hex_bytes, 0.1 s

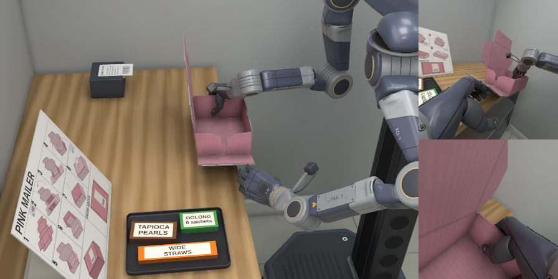R 20 1053 1528, -24 97 8, -34 -17 92, 2, tips 17 40 122, 18 60 124, 3 54 125, -12 50 119, -27 55 110. L 147 1008 1156, 9 58 81, 89 32 -33, 51, tips 15 -13 124, 20 -79 125, 4 -80 125, -13 -80 122, -27 -82 109. Base. Camera 1080, 0 61 79, 100 -1 0

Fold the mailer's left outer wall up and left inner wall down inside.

800800800800800800FFF8008008008008008008008008008008008008008008008617848037CF7BB8E0760800800800800800800800800800800800800800800800800800800
